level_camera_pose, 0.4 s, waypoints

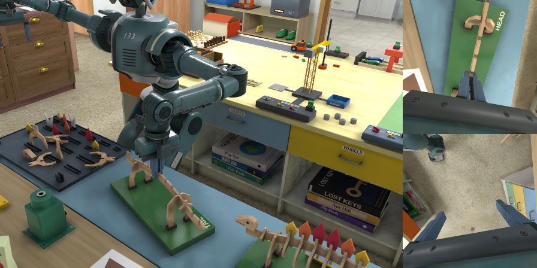R -801 465 1638, 1 100 1, -73 1 -68, 110. L -109 617 876, -4 100 4, 80 0 60, 5. Base. Camera 745, 1 49 87, 100 -3 0
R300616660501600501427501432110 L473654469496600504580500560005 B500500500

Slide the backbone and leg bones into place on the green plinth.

L473653469498600502580500561000 B499500500
